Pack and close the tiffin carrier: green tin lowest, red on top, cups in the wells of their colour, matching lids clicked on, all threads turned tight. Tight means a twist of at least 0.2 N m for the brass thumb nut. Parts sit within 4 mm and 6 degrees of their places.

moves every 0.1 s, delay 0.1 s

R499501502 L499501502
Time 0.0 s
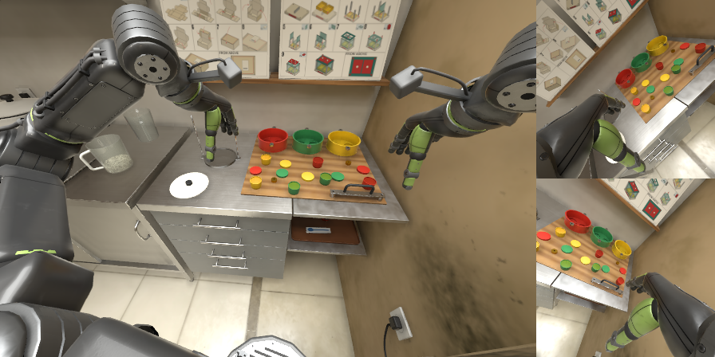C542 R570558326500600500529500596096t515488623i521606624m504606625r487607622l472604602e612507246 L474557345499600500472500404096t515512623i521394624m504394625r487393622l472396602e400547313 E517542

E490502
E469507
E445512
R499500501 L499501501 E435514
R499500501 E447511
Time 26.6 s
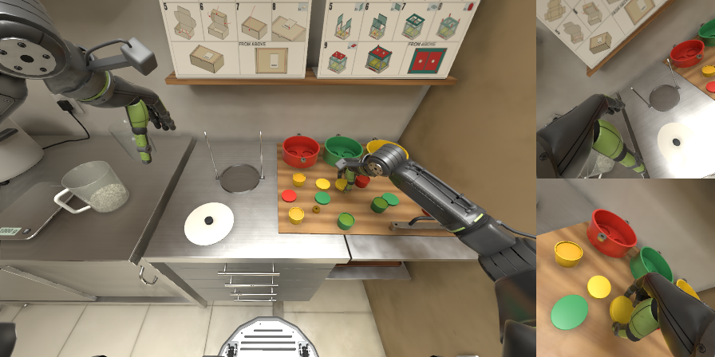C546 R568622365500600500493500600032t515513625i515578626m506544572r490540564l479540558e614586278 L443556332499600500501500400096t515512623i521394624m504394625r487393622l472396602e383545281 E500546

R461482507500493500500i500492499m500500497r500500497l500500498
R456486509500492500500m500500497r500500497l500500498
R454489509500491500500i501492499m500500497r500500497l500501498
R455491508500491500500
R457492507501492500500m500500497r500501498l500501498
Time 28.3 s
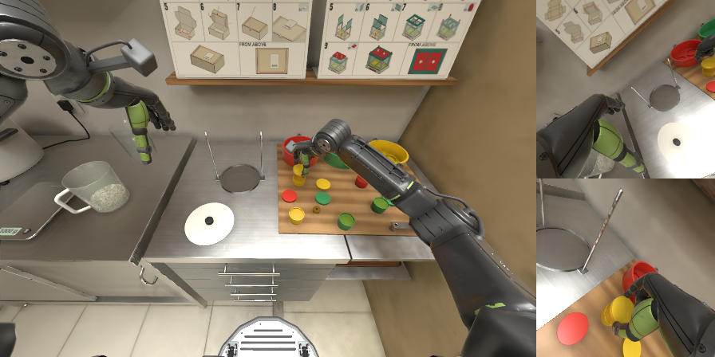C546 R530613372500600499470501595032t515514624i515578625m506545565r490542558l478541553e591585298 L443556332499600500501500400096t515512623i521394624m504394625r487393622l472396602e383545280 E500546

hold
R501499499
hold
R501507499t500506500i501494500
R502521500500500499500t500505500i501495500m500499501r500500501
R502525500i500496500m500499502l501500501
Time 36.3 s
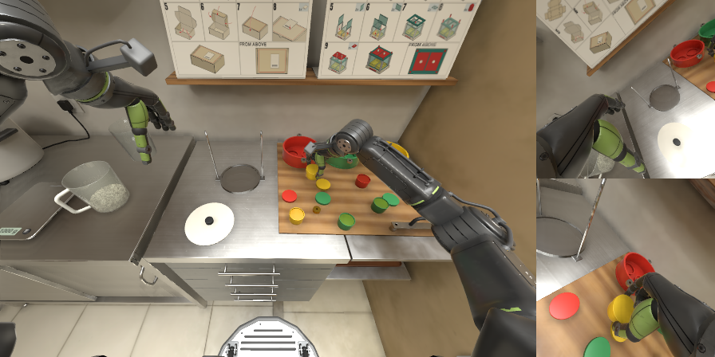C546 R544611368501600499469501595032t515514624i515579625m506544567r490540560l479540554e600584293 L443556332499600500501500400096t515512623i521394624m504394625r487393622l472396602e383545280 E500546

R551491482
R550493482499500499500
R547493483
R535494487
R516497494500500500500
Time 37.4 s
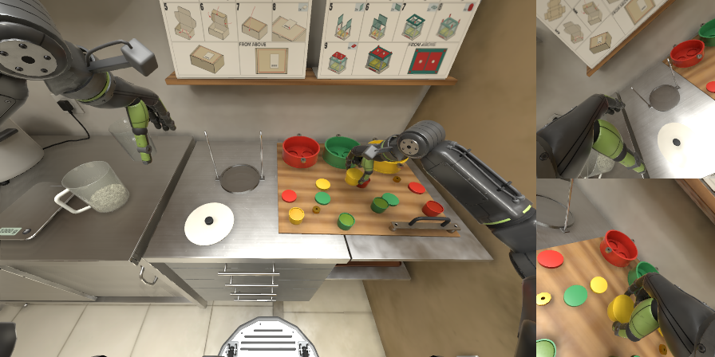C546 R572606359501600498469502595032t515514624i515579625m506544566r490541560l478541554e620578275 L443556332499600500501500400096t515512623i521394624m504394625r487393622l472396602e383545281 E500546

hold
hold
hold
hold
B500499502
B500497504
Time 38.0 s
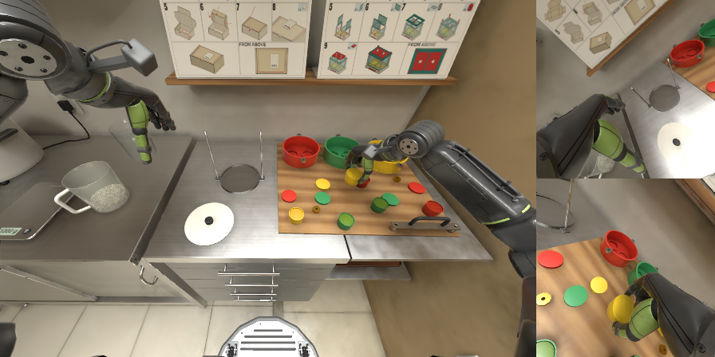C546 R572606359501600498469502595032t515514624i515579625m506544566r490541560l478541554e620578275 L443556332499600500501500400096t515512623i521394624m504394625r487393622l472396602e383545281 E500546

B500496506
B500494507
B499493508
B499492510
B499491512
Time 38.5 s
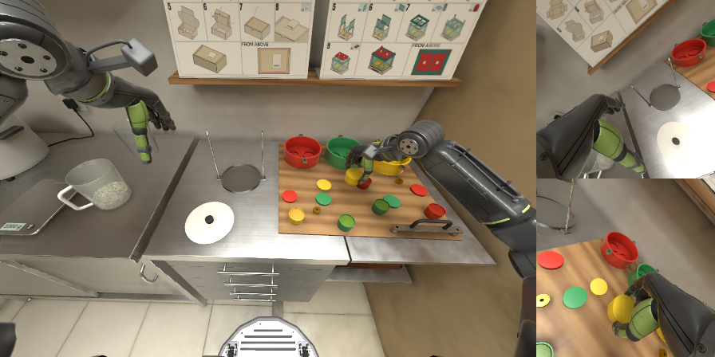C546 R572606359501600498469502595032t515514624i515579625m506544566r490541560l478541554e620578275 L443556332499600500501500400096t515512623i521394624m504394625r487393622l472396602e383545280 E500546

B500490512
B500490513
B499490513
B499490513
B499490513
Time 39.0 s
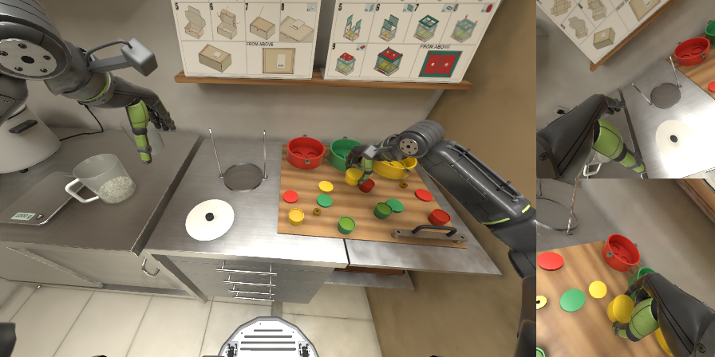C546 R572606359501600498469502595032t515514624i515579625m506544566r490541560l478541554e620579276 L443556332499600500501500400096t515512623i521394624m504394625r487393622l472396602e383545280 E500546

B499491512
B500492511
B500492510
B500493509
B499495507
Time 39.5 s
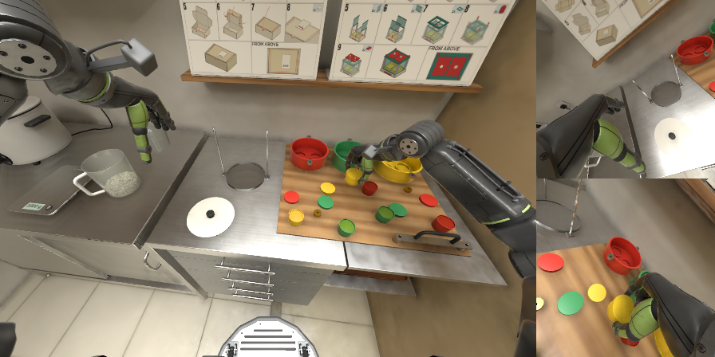C546 R572606359501600498469502595032t515514624i515579625m506544566r490541560l478541554e620579275 L443556332499600500501500400096t515512623i521394624m504394625r487393622l472396602e383545281 E500546

B499496505
B500497503
hold
B500499501
B500498503
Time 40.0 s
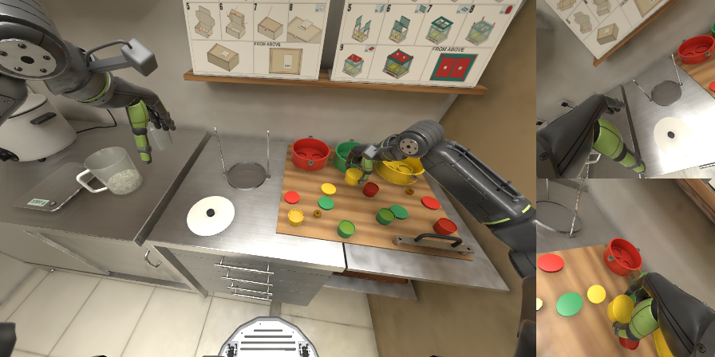C546 R572606359501600499469502595032t515514624i515579625m506544566r490541560l478541554e620578275 L443556332499600500501500400096t515512623i521394624m504394625r487393622l472396602e383545281 E500546

B500497505
B499495506
B499493508
B500492510
L501499499 B500492511
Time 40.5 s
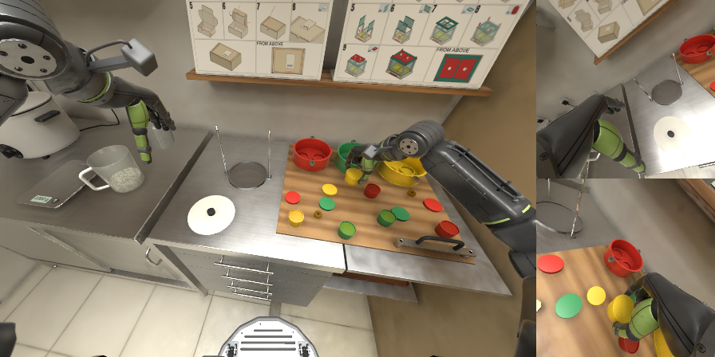C546 R572606359501600498469502595032t515514624i515579625m506544566r490541560l478541554e620578275 L443556332499600500501500400096t515512623i521394624m504394625r487393622l472396602e383545281 E500546

B499491512
B499490513
B499490513
B499490513
B500490513
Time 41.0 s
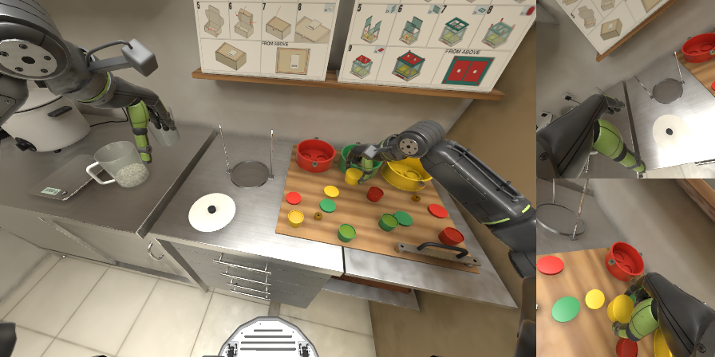C546 R572606359501600498469502595032t515514624i515579625m506544566r490541560l478541554e620578275 L443556332499600500501500400096t515512623i521394624m504394625r487393622l472396602e383545281 E500546

B500491512
B499491511
B499492510
B500493509
B500495507
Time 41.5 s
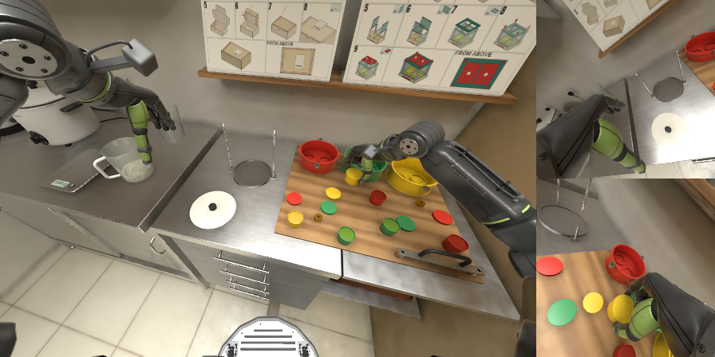C546 R572606359501600498469502595032t515514624i515579625m506544566r490541560l478541554e620578275 L443556332499600500501500400096t515512623i521394624m504394625r487393622l472396602e383545281 E500546

B500496505
B500497503
hold
hold
hold
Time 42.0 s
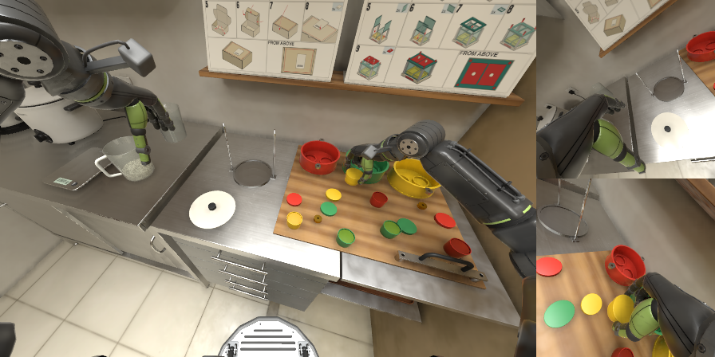C546 R571607358501600498469502595032t515514624i515579625m506544566r490541560l478541554e619578274 L443556331499600500501500400096t515512623i521394624m504394625r487393622l472396602e381545279 E500546

hold
hold
R509497501500502500500
R519494504500504500500
R527492507500506500500
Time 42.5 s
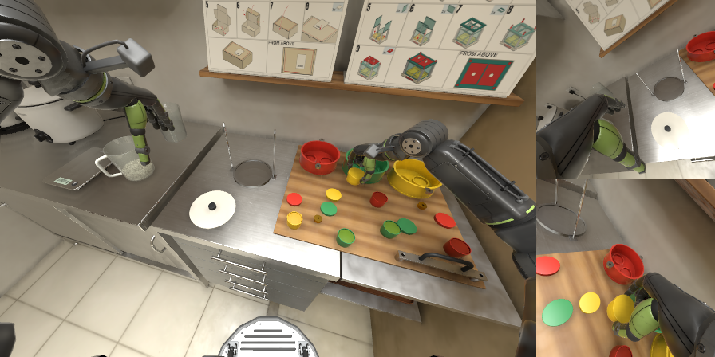C546 R574606359501600498471502596032t515514624i515579625m506544566r490541560l478541554e620578274 L443556331499600500501500400096t515512623i521394624m504394625r487393622l472396602e382545279 E500546

R533491509500509500500
R539490510501511500500
R544489512501513499500
R546489512500515499500
R546489512500516500500
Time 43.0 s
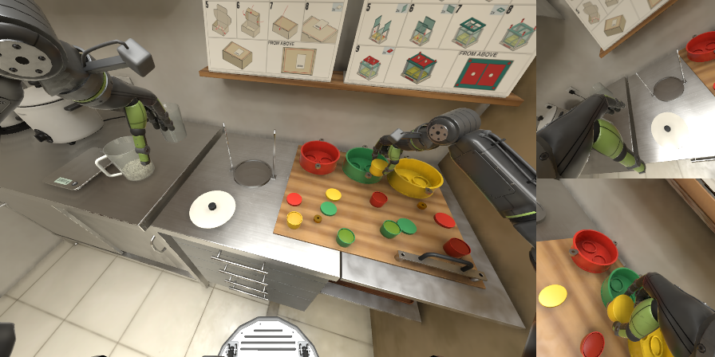C546 R595601365501600498491502600032t515514624i515579625m506544566r490541560l478541554e622575272 L443556331499600500501500400096t515512623i521394624m504394625r487393622l472396602e382545279 E500546

R547491512500515500500
R547493513501515499500
R546499512501514499500
R543506511500513499500
R531516508500510499500
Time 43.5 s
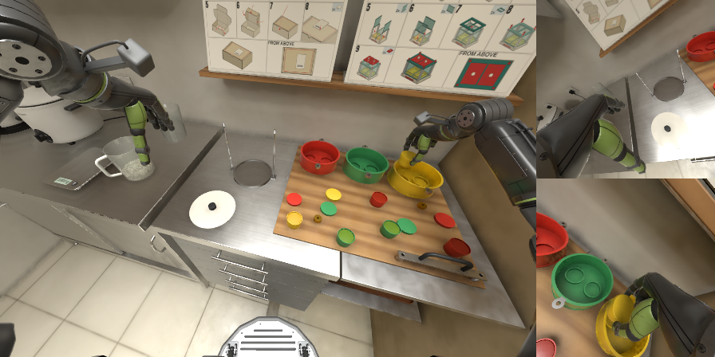C546 R621599372500600498519502598032t515514624i515579625m506544566r490541560l478541554e621572275 L443556331499600500501500400096t515512623i521394624m504394625r487393622l472396602e381545279 E500546

R518521505501507499500
R508515501501504499500
hold
hold
hold
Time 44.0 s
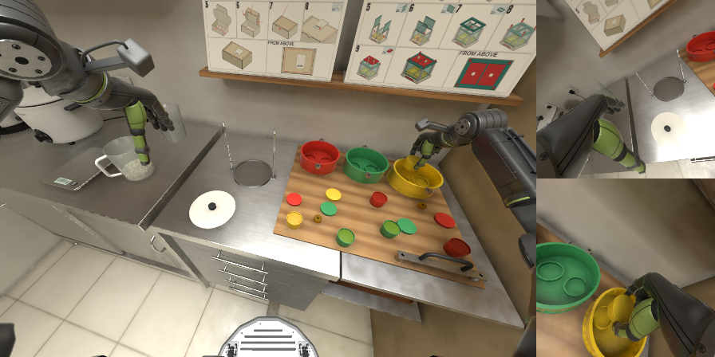C546 R629606375500600499528501596032t515514624i515579625m506544566r490541560l478541554e619573276 L443556331499600500501500400096t515512623i521394624m504394625r487393622l472396602e381545279 E500546

hold
hold
hold
R497498499
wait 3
R499511498
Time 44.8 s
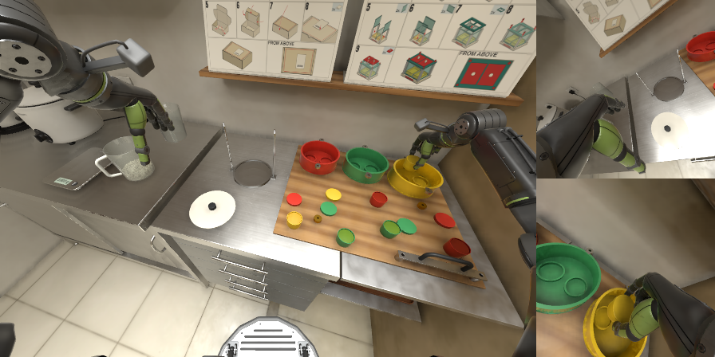C546 R628606375500600499528501596032t515514624i515579625m506544566r490541560l478541554e619573276 L443556331499600500501500400096t515512623i521394624m504394625r487393622l472396602e381545279 E500546

R498523498
R498527498e498508499
R499525498500501501500
R499518498
R498511498500500500500
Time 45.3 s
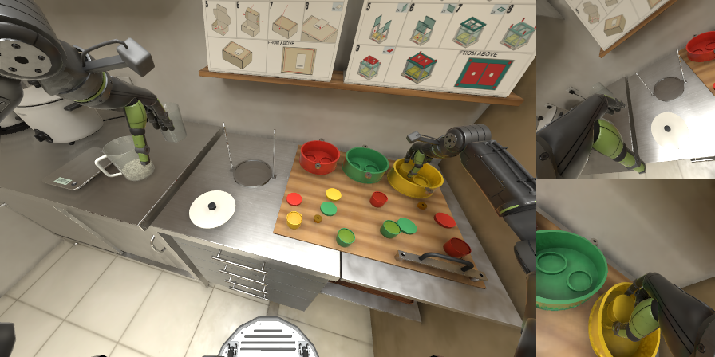C546 R628617375500600498528502596032t515514624i515579625m506544566r490541560l478541554e619576275 L443556331499600500501500400096t515512623i521394624m504394625r487393622l472396602e381545279 E500546

R498506499
R499506498
R499506498
Rt499507499r500501499
hold
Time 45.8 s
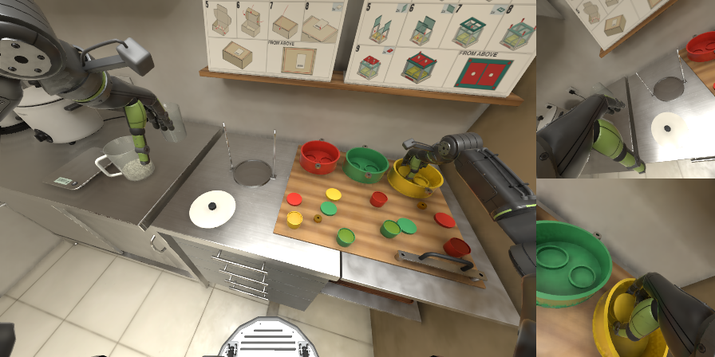C546 R628622375500600498528502596030t515515624i515577625m506544566r490541560l478541554e619578275 L443556331499600500501500400096t515512623i521394624m504394625r487393622l472396602e382545279 E500546

hold
Rt500503500i500497500
Rt500499500i500499500r500499500
Rt500497500i500502500
Rt500496500i500504500
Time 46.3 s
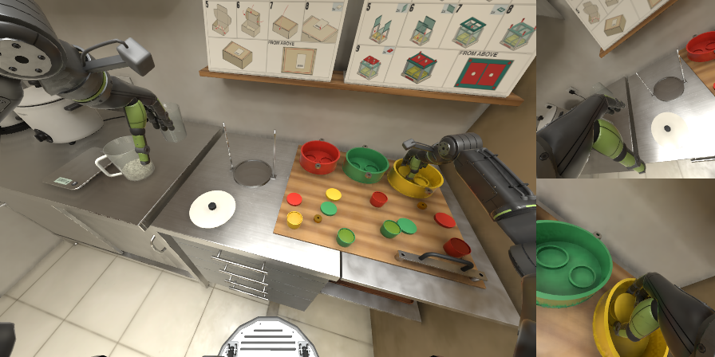C546 R628622374500600498528502596031t514514624i515578625m506544566r490541559l478541554e619578275 L443556331499600500501500400096t515512623i521394624m504394625r487393622l472396602e382545279 E500546

Rt500495500i500506500m500500502r500500502l500500501
Rt501496500m500500505l500500502
Rt501498500m500500506r500500502
Rm500500505r500500502l500500502
R499491499m500500503r500500502
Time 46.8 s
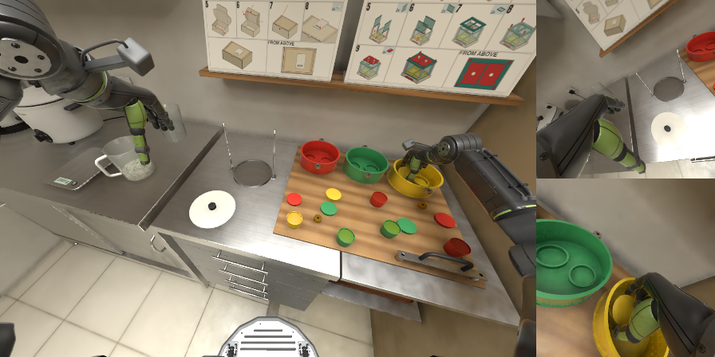C546 R628622374500600498528502596040t515509624i515584625m506544572r490541561l478541556e619578275 L443556331499600500501500400096t515512623i521394624m504394625r487393622l472396602e381545279 E500546

R499477499r500500502l500500502
R493467499501499500500m500500501r500500502
R482463500501496500500r500500502
R469470502501493499500r500499502l501498502
R456483505502491499500
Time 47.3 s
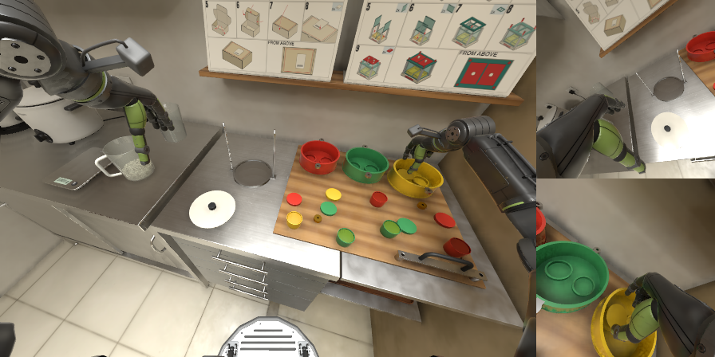C546 R623608375500600500524500597040t515509624i515584625m506543574r490541565l478541558e619575275 L443556331499600500501500400096t515512623i521394624m504394625r487393622l472396602e381545279 E500546

R449495506503489500500l500499501
R447500506503488500500
R447503505503487500500e490507509
R447505505503487500500l501500500e489506511
R447505505504487501500
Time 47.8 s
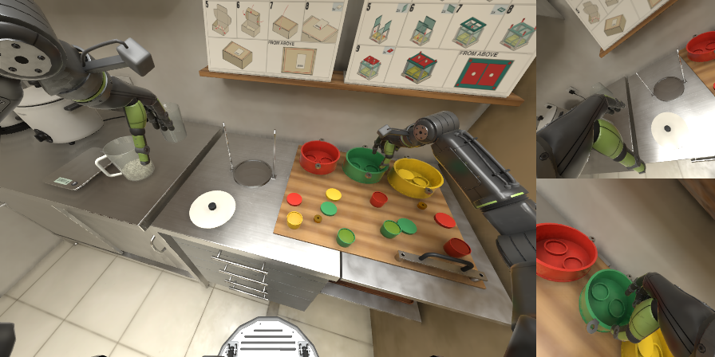C546 R596607379501600505503495600040t515509624i515584625m506543574r490540566l478539559e616577279 L443556331499600500501500400096t515512623i521394624m504394625r487393622l472396602e382545279 E500546

R447505505504487501500
R448505506503488501500
R448505506503489501500
R453505505503491501500
R459504504502492500500
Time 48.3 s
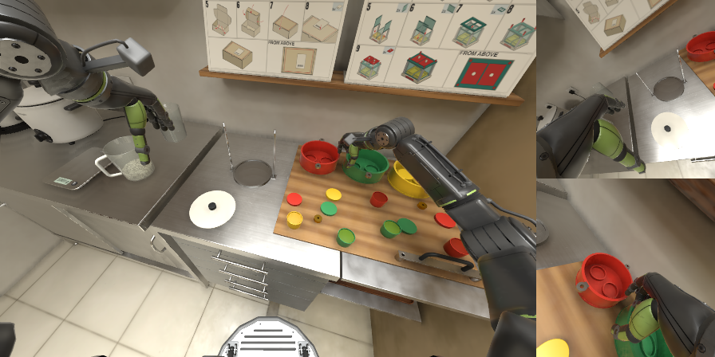C546 R568611383497599511480489597040t515509624i515584625m506543574r490540566l479539559e608582286 L443556331499600500501500400096t515512623i521394624m504394625r487393622l472396602e382545279 E500546

R471502502501495500500
R487500500
hold
hold
hold
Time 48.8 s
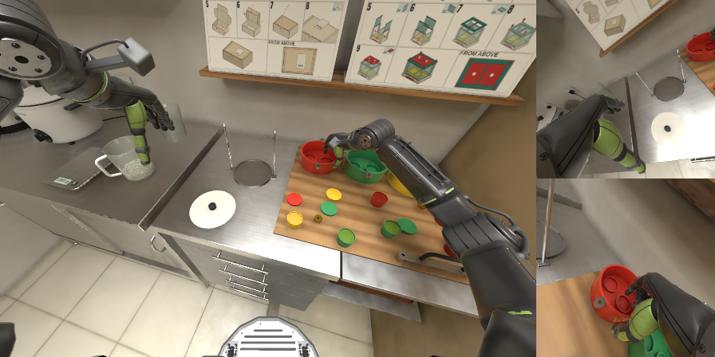C546 R558612384497599512475488596040t515509624i515584625m506543574r490540566l479539559e603584289 L443556331499600500501500400096t515512623i521394624m504394625r487393622l472396602e382545279 E500546

R499512499t500506500i500493500
R499524499500499500500t500512500i500487500
R499522499t500512500i500488500
R499512499t500510500
R499504498t500507500i500496500
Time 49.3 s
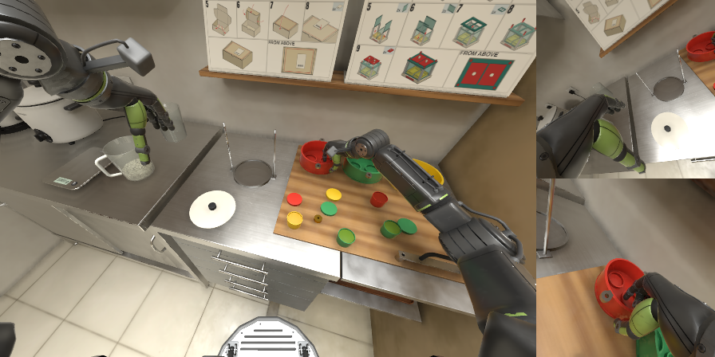C546 R558620384496599512474488596022t515520624i515572625m506543574r490540566l479539559e602587288 L443556331499600500501500400096t515512623i521394624m504394625r487393622l472396602e382545279 E500546

R499501498t500502500i500496500
Rt500502500
Rt500503499i500496499m500500499l500500499
Rt500504500i500496500m500500501l500500501
Rm500500501l500500501
Rt500502501i500497501
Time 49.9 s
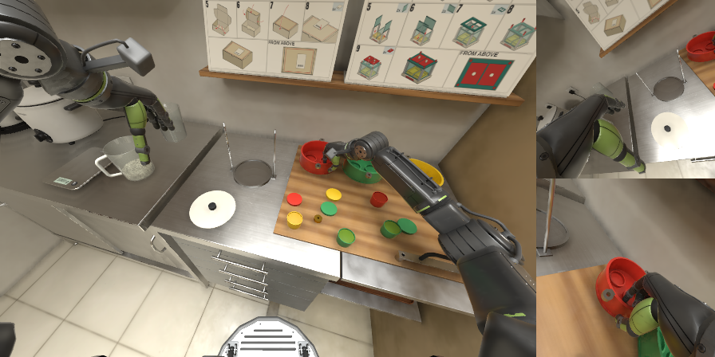C546 R558621384496599512474488596013t515527624i516566625m506543574r490540566l479539559e602588288 L443556331499600500501500400096t515512623i521394624m504394625r487393622l472396602e382545279 E500546

Rt500503500i500496500
Rt500504500i500495500
Rt499505500i500494500
Ri500495500
Rt500504500i501494500
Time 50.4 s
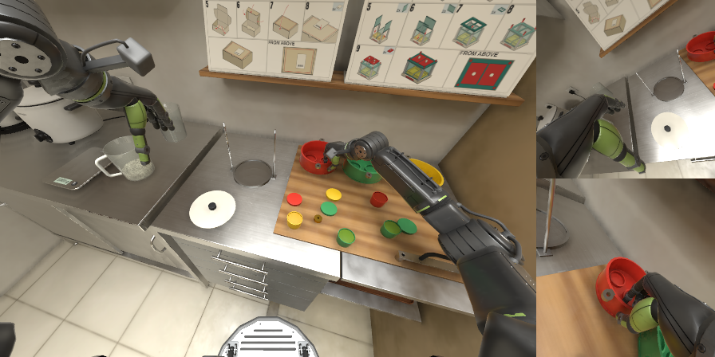C546 R558621384496599512474488596005t515532624i516560626m506543575r490540566l479539560e602588288 L443556331499600500501500400096t515512623i521394624m504394625r487393622l472396602e382545279 E500546

Rt501505500i501494500
Rt500505500i501494500
Rt500501499i500497499
Rt501505498i501494498m500500499r500500499l500500499
Rt501510496i501491496m500500497r500500497l500500497
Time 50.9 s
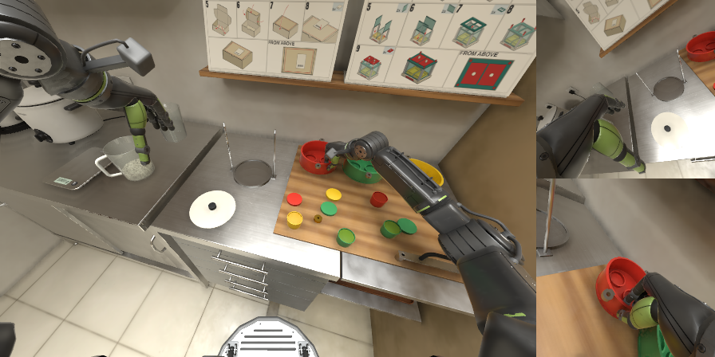C546 R558621384496599512474488596000t515536625i517553626m506543575r490540566l479539560e602588288 L443556331499600500501500400096t515512623i521394624m504394625r487393622l472396602e382545279 E500546

Rt501514495i501492496l501500497
Ri501493497m500500497r500500497
Rt501513496i501494497m500500497r500500497l501501497
Ri501494497m500500497
Ri501494497m500500497r500500497l500500498
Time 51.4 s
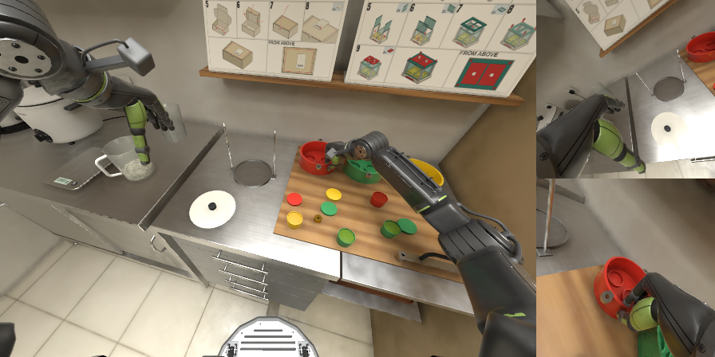C546 R558621384496599512474488596000t515535624i517550625m506544570r490540562l479539556e602588288 L443556331499600500501500400096t515512623i521394624m504394625r487393622l472396602e382545279 E500546

Ri501494497m500500497r500500497l500500498
R498498495
R497498491i501494497m500500497r499501498l500501498
R496499486
R494498483
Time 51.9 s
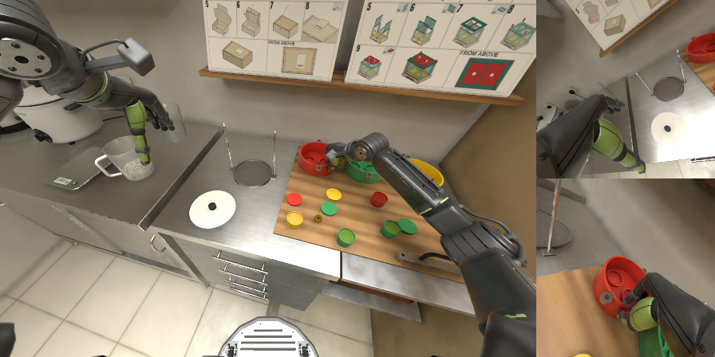C546 R558621382497599512474488596000t515535624i517550625m506544565r490540558l479541553e603588287 L443556331499600500501500400096t515512623i521394624m504394625r487393622l472396602e382545279 E500546

R494498483t502513496i501494497m500501498r500501499l500501499
R495499485
hold
R498498497i501494497r500502499l500500499
hold
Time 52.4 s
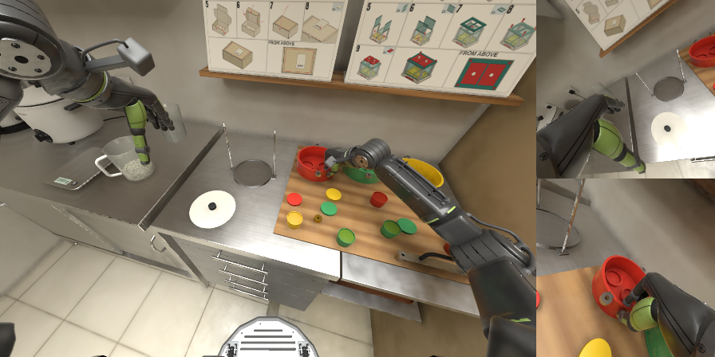C546 R556621375497599512474488596000t515535624i517550625m506545563r490541556l478542551e606590283 L443556331499600500501500400096t515512623i521394624m504394625r487393622l472396602e382545279 E500546

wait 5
Rt501507498i500497499
Rt500501500i500501500
Rt500498500i500502501
Rt500496500i499504501
Rt500491499i498514501m500499503r500499502l500499501
Rt500486499i497526500m500500506r500497503l501497503
Rt500492500i498518500m500498505r500498506l501498505
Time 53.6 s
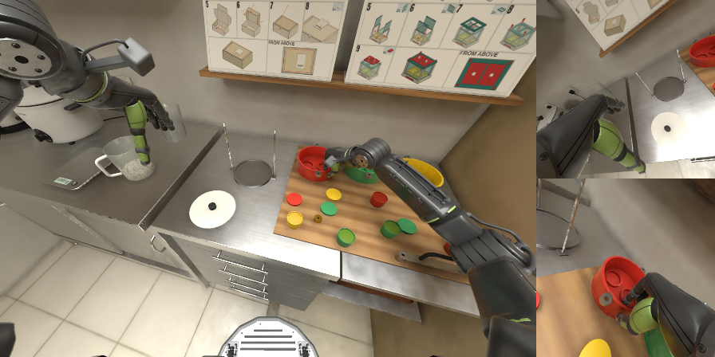C546 R556621375496599512474488596009t514527624i516558626m506544565r490542557l478541551e606590283 L443556331499600500501500400096t515512623i521394624m504394625r487393622l472396602e382545279 E500546

Rt501501500i500506499m500500506r500499504
Rm500500505
Rr500500502l500501503
Ri500498500m500500502
Rr500500502l500500502
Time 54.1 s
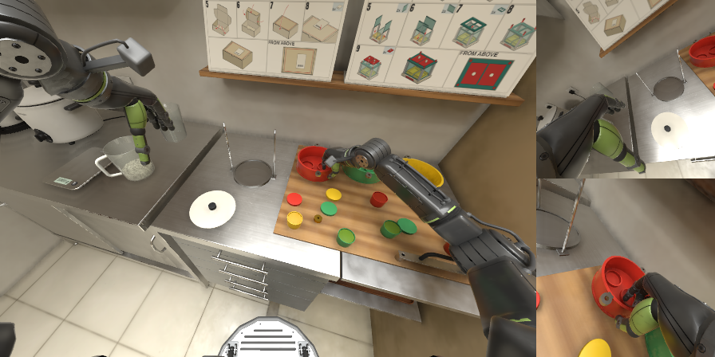C546 R556621375496599512474488596016t515525624i515570625m506543573r490540562l478540557e606590283 L443556331499600500501500400096t515512623i521394624m504394625r487393622l472396602e382545279 E500546

R499492499m500500501r500500502l500500501
R499480499r500500502e501490505
R495471496500499500500r500500502l501500501
R488469490499497499500
R477479483498494499500
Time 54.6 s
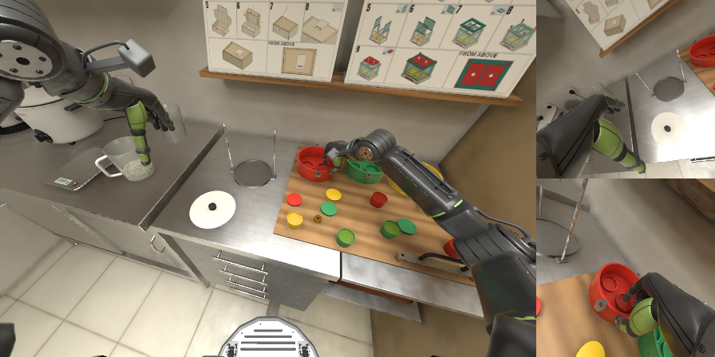C546 R555612374496599511473488595016t515525624i515569626m506543574r490540565l479540559e607587284 L443557331499600500501500400096t515512623i521394624m504394625r487393622l472396602e382545279 E500546

R468494476497492499500l500499500
R463507472496490498500
R461514472495489498500
R462516473495489499500
R464518473496490498500
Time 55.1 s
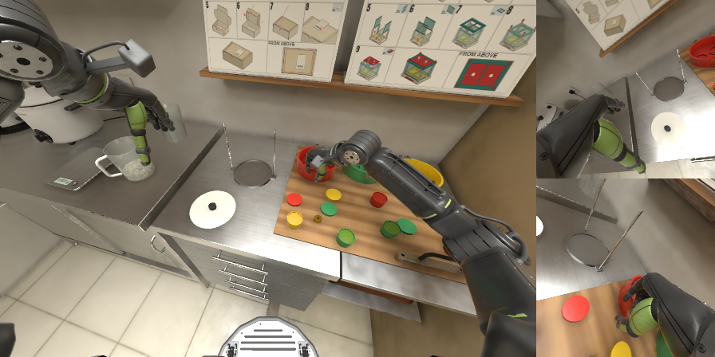C546 R537613361498600504456495590016t515525624i515569626m506543574r490540566l479539559e604587287 L443557331499600500501500400096t515512623i521394624m504394625r487393622l472396602e382545279 E500546

R468518477497492498500
R474519481497494499500
R483515487498496499500
R492506494
R498500498
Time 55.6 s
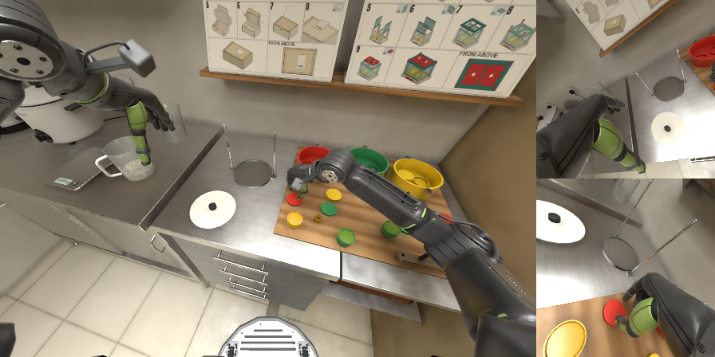C546 R524622351500600499446501584016t515525624i515569626m506543574r490540566l479539559e598593288 L443557331499600500501500400096t515512623i521394624m504394625r487393622l472396602e382545279 E500546

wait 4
R499500499
hold
R499500499
hold
hold
R499510499t500488501i500512500
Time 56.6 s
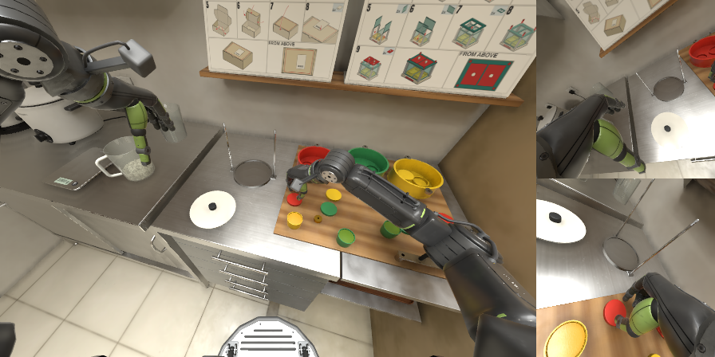C546 R524623352500600499446501584016t515525624i515569626m506543574r490540566l479539559e598593288 L443557331499600500501500400096t515512623i521394624m504394625r487393622l472396602e382545279 E500546

R499520499t500482501i500517500
R499517498t500485500
R499508499
R499505499
R499505499
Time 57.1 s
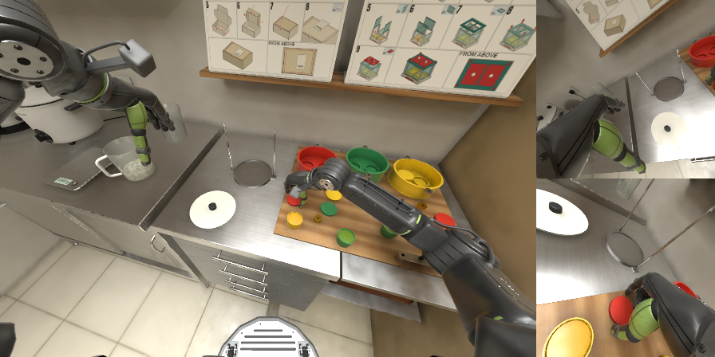C546 R524630352500600499446501584041t515508624i515585626m506543574r490540566l479539559e597596286 L443557331499600500501500400096t515512623i521394624m504394625r487393622l472396602e382545279 E500546

hold
Ri500501500
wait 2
Rt500505500i500496500
R500501499
hold
Rt500505500i500495500
hold
R500499498t500504500i500495500
R501490498500501499500t500504500i500495500e502494504
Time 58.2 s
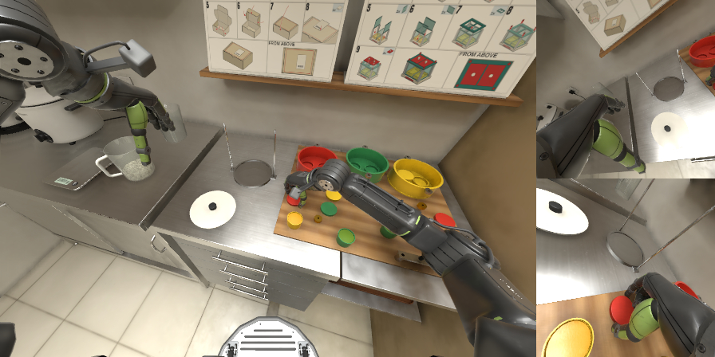C546 R524630352500600499446500584036t515512624i515581626m506543574r490540566l479539559e597596286 L443557331499600500501500400096t515512623i521394624m504394625r487393622l472396602e382545279 E500546

R503480499500504500500t500499500i500499500e503490506
R513475499500510500500t500504500i500497500
R525476498500516500500t501508499i501493499m500500497r500500497l501501498
R536480497500522500500
R542486497500526500500t500508499i501492499m500500497r500500497l501500497
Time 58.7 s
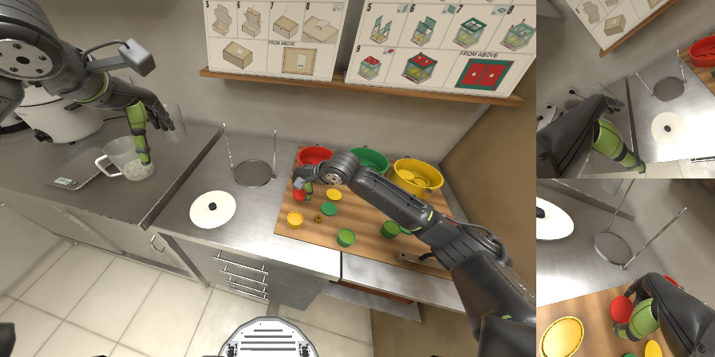C546 R530621351500600500458500591032t515514624i515579626m506543573r490540565l479539559e601592286 L443556331499600500501500400096t515512623i521394624m504394625r487393622l472396602e382545279 E500546

R543491497500528499500m500500497r500500497l500500498
R541494498500528499500m500500497r500500497l500500498
R540495498500528499500m500500497r500500497l500500498
R539496498500528499500
R539496498500528499500m500500497r500501498l500501498
